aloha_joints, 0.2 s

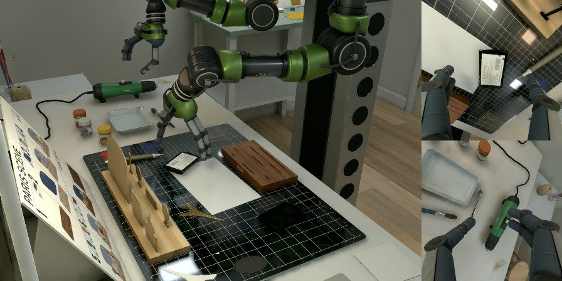R joints 26 -12 120 22 -110 33, 423 -344 157, 48 -22 -85, 42 -79 44, 57, tips 0 -38 145, 12 36 146, -12 36 146. L joints -13 -5 99 30 -67 129, 455 82 69, 0 0 -100, 52 -85 0, 126, tips 0 73 146, 12 -73 147, -12 -73 147. Torso joints 702. Base. Camera 861 1024 634, -41 -78 -47, -89 46 0
[-0.228, -0.096, 1.735, 0.522, -1.162, 2.256, 1.00, 0.000, 0.073, 0.146, 0.012, -0.073, 0.147, -0.012, -0.073, 0.147, 0.461, -0.216, 2.097, 0.385, -1.923, 0.568, 0.45, 0.000, -0.038, 0.145, 0.012, 0.036, 0.146, -0.012, 0.036, 0.146, 0.702, 0.000, 0.000, 0.000]

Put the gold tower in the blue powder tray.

[-0.228, -0.095, 1.735, 0.522, -1.162, 2.256, 1.00, 0.000, 0.075, 0.146, 0.012, -0.074, 0.147, -0.012, -0.074, 0.147, 0.461, -0.216, 2.097, 0.385, -1.923, 0.568, 0.45, 0.000, -0.038, 0.145, 0.012, 0.037, 0.146, -0.012, 0.037, 0.146, 0.702, 0.000, 0.000, 0.000]
